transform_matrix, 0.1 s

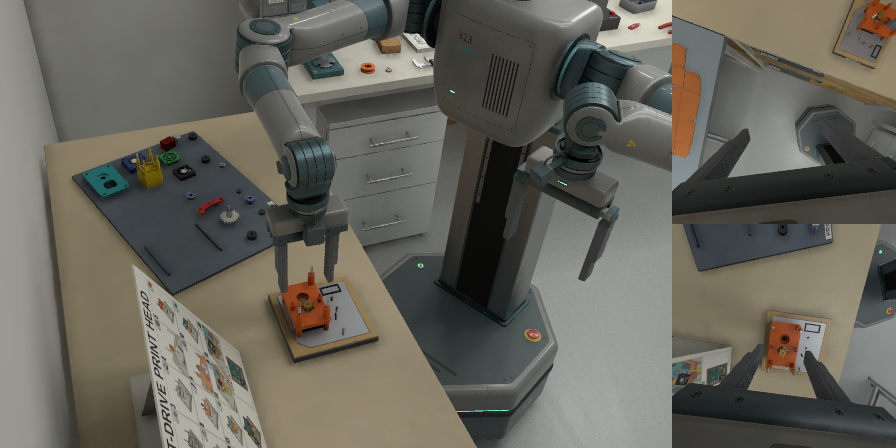R 676 22 114, -1 -1 -100, -88 47 0, 74. L 453 347 251, 0 0 -100, 0 -100 0, 128. Base. Camera 1342 647 1043, -58 -49 -66, -67 74 4
right matrix: -0.470 -0.883 -0.009 0.676 -0.882 0.470 -0.013 0.022 0.015 0.002 -1.000 0.114; gripper: 0.074
left matrix: 1.000 0.001 -0.002 0.453 0.001 -1.000 0.000 0.347 -0.002 0.000 -1.000 0.251; gripper: 0.128
base: 0.000 0.000 0.000

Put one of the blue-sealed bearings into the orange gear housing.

right matrix: -0.470 -0.882 -0.012 0.662 -0.882 0.470 -0.014 -0.007 0.018 0.004 -1.000 0.120
left matrix: 1.000 0.001 -0.002 0.454 0.001 -1.000 0.001 0.347 -0.002 -0.001 -1.000 0.251
